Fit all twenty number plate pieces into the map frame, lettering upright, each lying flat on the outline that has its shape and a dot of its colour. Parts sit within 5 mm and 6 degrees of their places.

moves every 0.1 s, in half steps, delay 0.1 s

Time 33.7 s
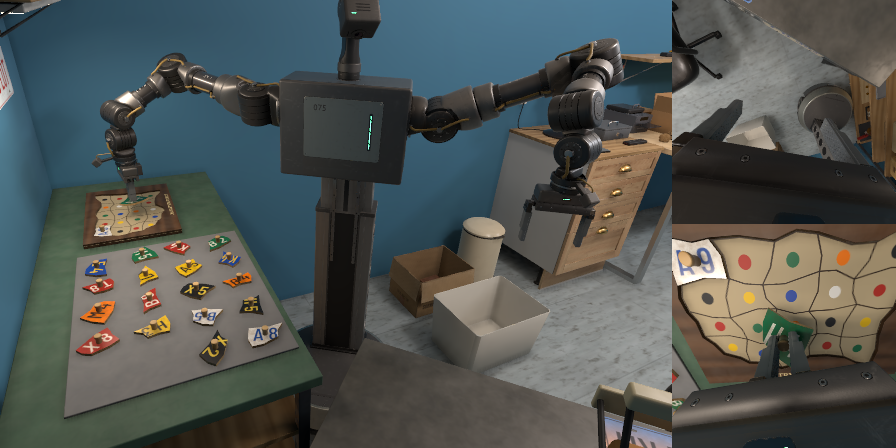C527 R328660599500600500436500576015e371556626 L626615465500600500401500515110e652525517

R493500622500450500500
R493502610500454500500
R494504598501458501500
R494512578501468501500e511502511
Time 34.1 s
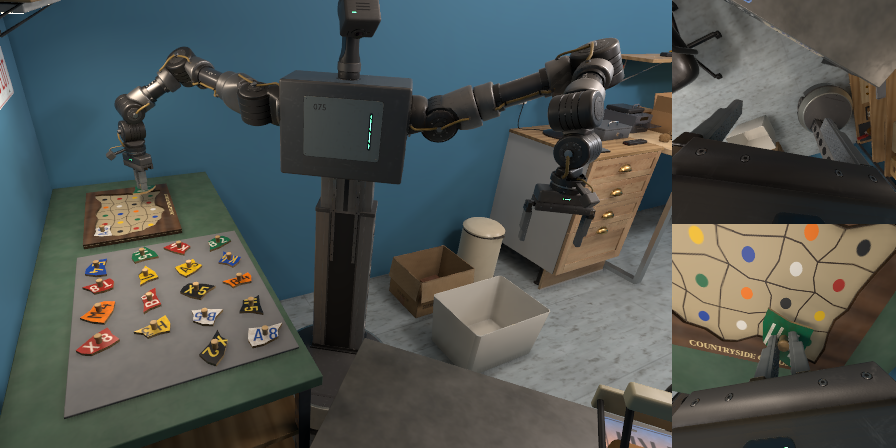C527 R326660619500600500416500555015e375553631 L626615466500600500401500515110e652525517

R496520558500476500500e507522513
R496528535500484500500
R497532520
R499530507
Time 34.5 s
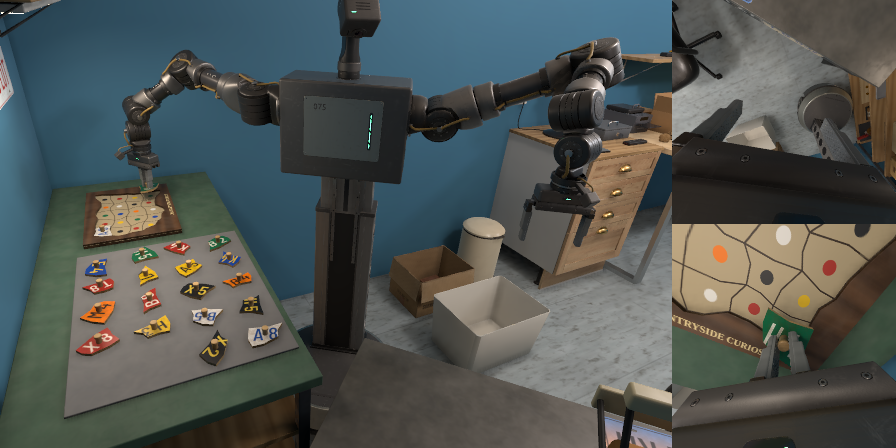C527 R326665630500600500409500541015e376557632 L626615466500600500401500515110e652525517

R501520501500498500500
R500510500
R500504500500500500500
hold
